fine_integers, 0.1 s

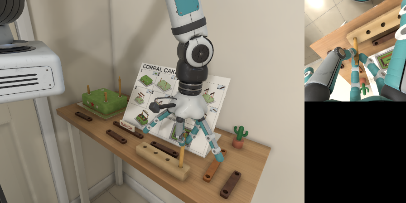R 447 -172 951, 0 1 -100, 91 41 0, 9, tips 0 -9 147, 109 -35 132, 9 12 146, -8 10 147, -109 -36 133. Base. Camera 118 -485 1257, 52 76 -39, 83 -55 3
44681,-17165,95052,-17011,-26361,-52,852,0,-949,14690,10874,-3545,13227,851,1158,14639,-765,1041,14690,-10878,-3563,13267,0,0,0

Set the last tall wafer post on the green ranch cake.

44600,-17235,95874,-17012,-26362,-50,0,0,-298,14338,10274,-3345,13727,558,718,14373,-389,481,14343,-10278,-3363,13767,-6,-23,0
